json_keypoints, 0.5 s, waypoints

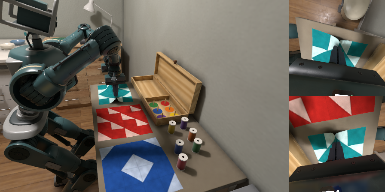R 366 20 847, 0 0 -100, -100 -3 0, 2. L 361 208 847, 0 0 -100, 100 1 0, 2. Base. Camera 249 -860 1354, 28 82 -51, 95 -29 5
{"right": {"points": [365.6, 19.2, 967.5, 376.5, 19.8, 847.5, 354.8, 19.2, 847.5]}, "left": {"points": [360.7, 208.6, 967.3, 371.6, 208.2, 847.3, 349.8, 208.0, 847.3]}, "base": [0.0, 0.0, 0.000]}

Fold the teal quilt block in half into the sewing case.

{"right": {"points": [366.4, 19.4, 1019.6, 376.4, 20.0, 899.6, 356.4, 19.5, 899.6]}, "left": {"points": [360.5, 208.6, 1019.4, 370.5, 208.3, 899.4, 350.5, 208.2, 899.4]}, "base": [0.1, 0.0, 0.000]}
